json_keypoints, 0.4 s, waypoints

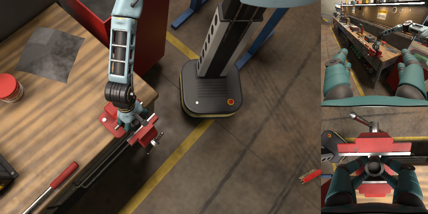R 474 -516 1018, 15 15 -98, 70 -71 0, 24, tips 19 -20 130, 19 20 130, -19 19 130, -19 -19 129. L 462 96 1312, 10 -99 -10, -97 -12 19, 112, tips 19 66 131, 19 -66 131, -19 -66 131, -19 66 131. Camera 714 -462 1910, -31 4 -95, 4 100 3
{"right": {"points": [456.3, -534.0, 1135.5, 458.3, -500.7, 1018.2, 489.2, -532.0, 1018.1], "thumb": [19.0, -19.9, 129.5], "index": [18.6, 20.3, 130.0], "middle": [-18.6, 18.7, 129.6], "ring": [-18.6, -18.6, 129.5]}, "left": {"points": [449.7, 214.3, 1324.5, 397.9, 87.6, 1324.9, 526.3, 103.5, 1299.8], "thumb": [18.6, 66.1, 131.0], "index": [18.6, -66.2, 131.0], "middle": [-18.6, -66.2, 131.0], "ring": [-18.6, 66.2, 131.0]}}

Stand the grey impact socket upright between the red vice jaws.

{"right": {"points": [455.7, -534.3, 1135.3, 455.8, -498.8, 1018.0, 490.8, -534.4, 1017.9], "thumb": [19.0, -22.6, 129.5], "index": [18.6, 23.4, 130.0], "middle": [-18.6, 22.7, 129.6], "ring": [-18.6, -22.5, 129.5]}, "left": {"points": [449.5, 214.4, 1324.5, 397.8, 87.7, 1324.9, 526.1, 103.6, 1300.0]}}
